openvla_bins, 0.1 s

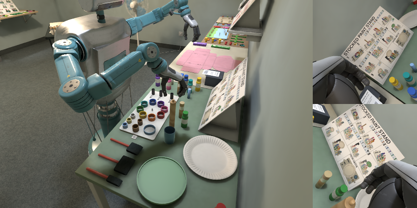R 72 -48 774, 1 80 61, 100 -5 6, 47, tips 15 16 125, 21 78 126, 4 78 126. L 212 -412 1102, 1 80 60, -72 -41 56, 43, tips 15 -18 124, 21 -76 126, 4 -77 125. Base. Camera 1419, -1 -79 -61

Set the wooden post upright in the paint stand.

129 130 130 129 127 126 127 128 128 128 128 128 128 128 128 128 128 128 128 128 128 128 115 128 128 128 128 128 128 128 128 128 128 128 128
